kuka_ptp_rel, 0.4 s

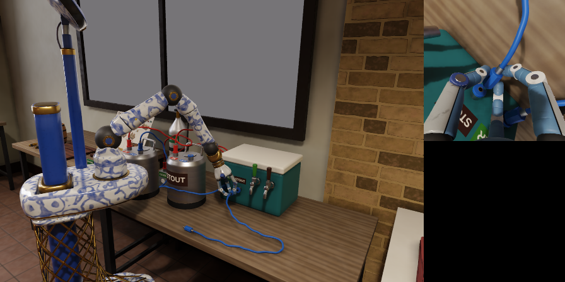R joints 5 52 -2 99 118 -16 107, 618 -124 106, 33 -30 -90, -51 74 -43, 22, tips 0 -15 150, 17 11 147, -13 16 147. Torso joints 576. Base. Camera -65 -1329 752, 41 87 -26, 91 -42 1

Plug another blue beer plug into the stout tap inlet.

PTP_REL {A1 -0.98, A2 1.43, A3 0.10, A4 -2.48, A5 1.91, A6 -2.00, A7 2.40}
GRIP(6.8)
